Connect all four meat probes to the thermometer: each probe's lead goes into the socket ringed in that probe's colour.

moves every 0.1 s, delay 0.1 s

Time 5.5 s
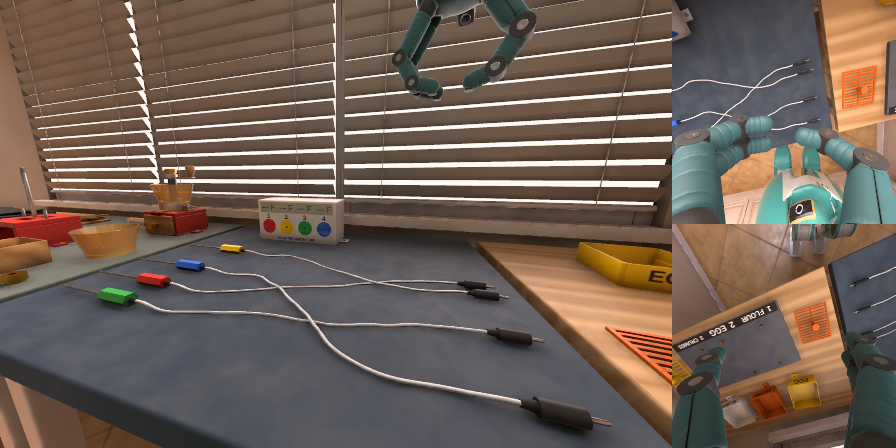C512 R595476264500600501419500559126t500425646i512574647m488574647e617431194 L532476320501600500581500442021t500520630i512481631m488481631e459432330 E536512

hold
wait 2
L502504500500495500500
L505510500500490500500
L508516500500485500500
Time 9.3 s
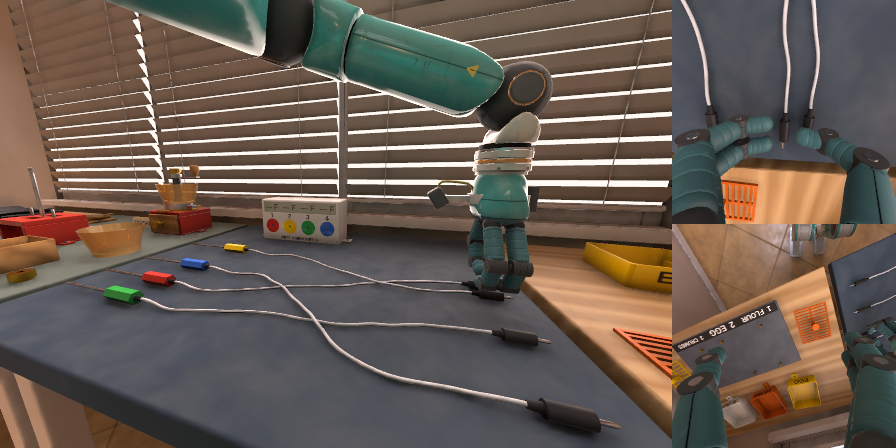C512 R595476263500600501420500560126t500425646i512574647m488574647e617431193 L552534322500600500527500596021t500520630i512481631m488481631e481451332 E537512

L499506499500501500500
L497511497500502501500
L496510494
L497505492
L497503490
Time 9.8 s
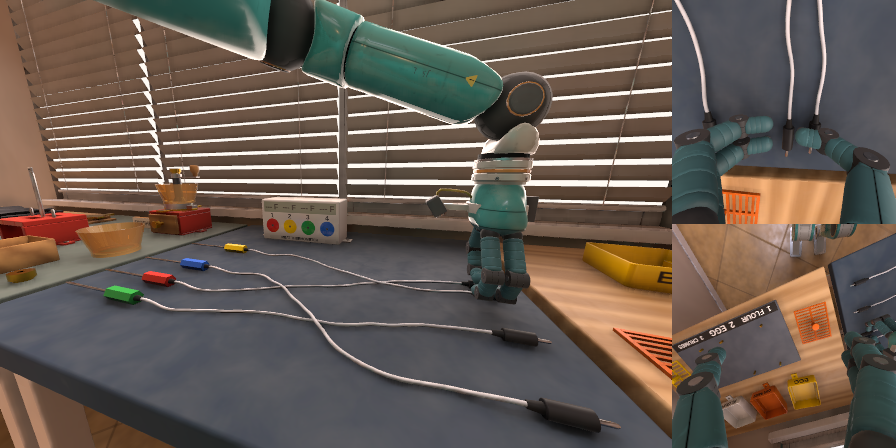C512 R595476263500600501420500560126t500425646i512574647m488574647e617431193 L551538321499600500529500596021t500520630i512481631m488481631e482453332 E537512

L497503490
L498504491
L498505494t500502502
L499506497
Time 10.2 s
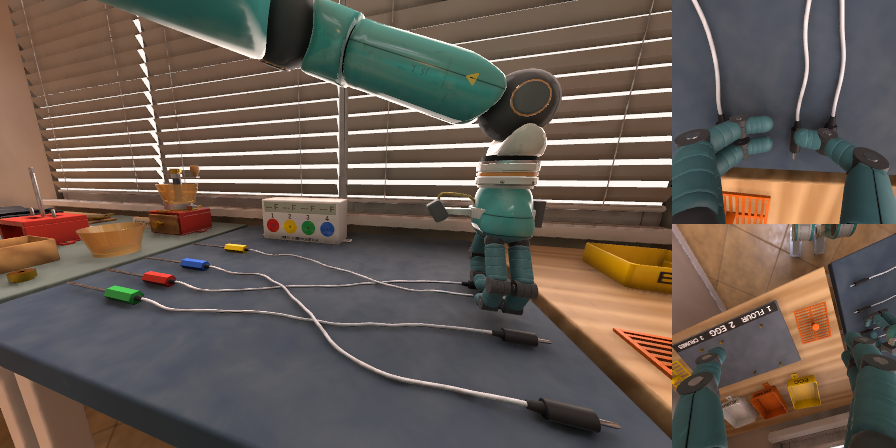C512 R595476263500600501420500560126t500425646i512574647m488574647e617431193 L550538317500600500529500596020t500518628i512481631m488481631e482452332 E537512

L499507498t500503503
Lt500503503
L499507499t500504504
hold
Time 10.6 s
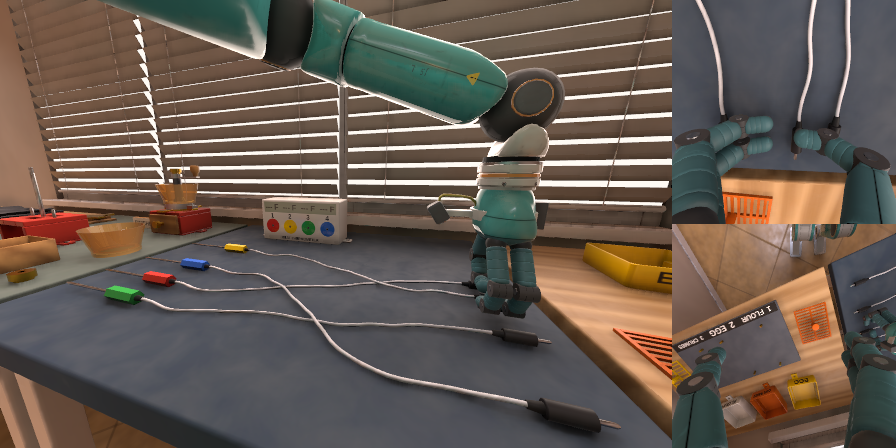C512 R595476263500600501420500560126t500425646i512574647m488574647e617431193 L550539317500600501528499596020t500518627i512481631m488481631e482452332 E537512

L499507499t500505505
Lt500505506
hold
Lt500505507
L499503499
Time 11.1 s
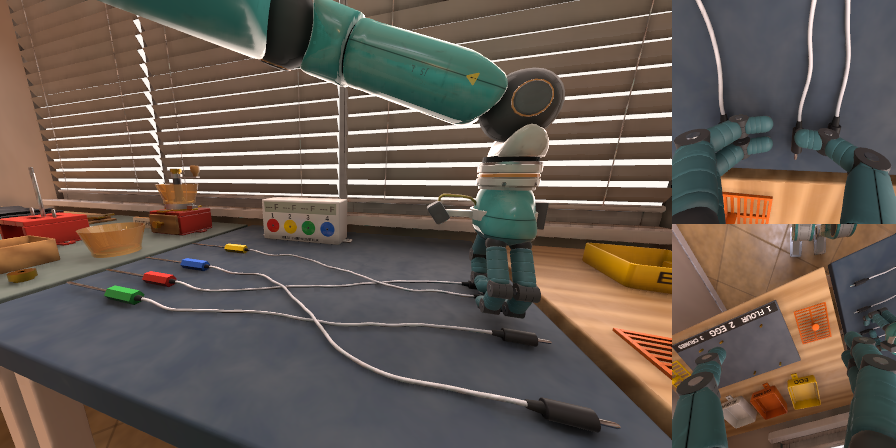C512 R595476263500600501420500560126t500425646i512574647m488574647e617431193 L550539317500600501528499596021t500519627i512481631m488481631e482452332 E537512

L500498500t500506507
L502496503
L505496507499499500500
L505497507499499500500
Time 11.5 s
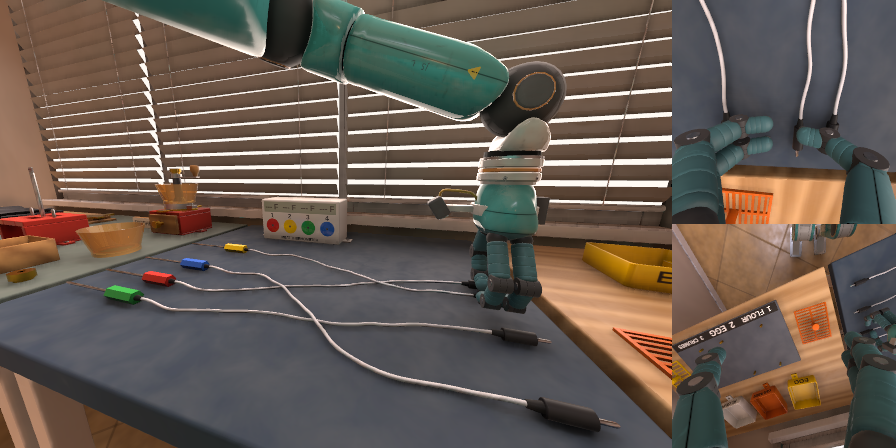C512 R595476263500600501420500560126t500425646i512574647m488574647e617431193 L550537317500600500529500596024t500522632i512481631m488481631e482452332 E537512

L504499505t500499499
L502499503t500496496
Lt500496496
L500500501t500497497
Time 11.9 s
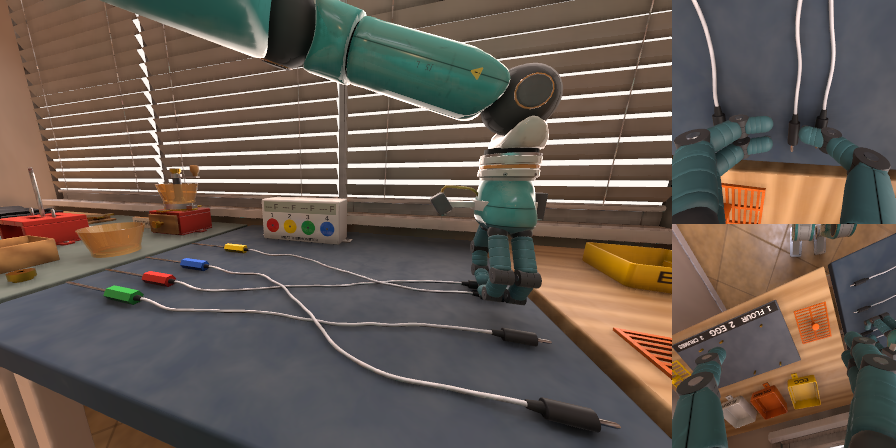C512 R595475263500600501420500560126t500425646i512574647m488574647e617431193 L551536319500600499528501596025t500523633i512481631m488481631e482452332 E537512

hold
hold
hold
L502505503
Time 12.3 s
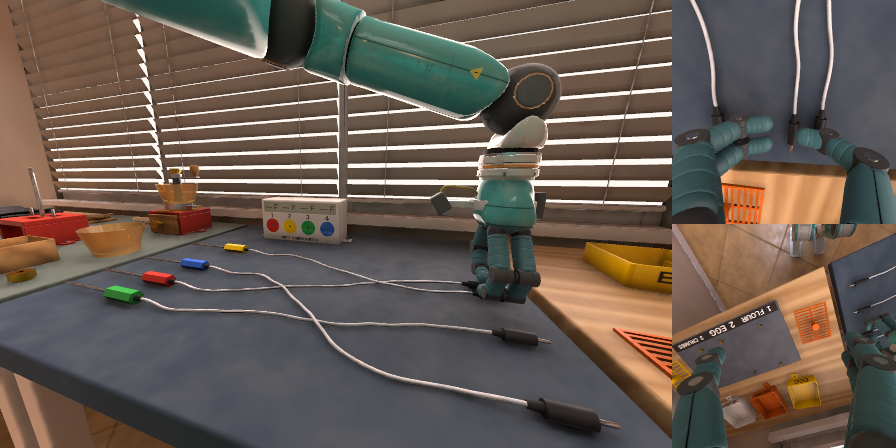C512 R595475263500600501420500560126t500425646i512574647m488574647e617431193 L551536319500600499528501596022t500520630i512481631m488481631e482452332 E537512

L502510505
L500510501
L499506495
L497505491
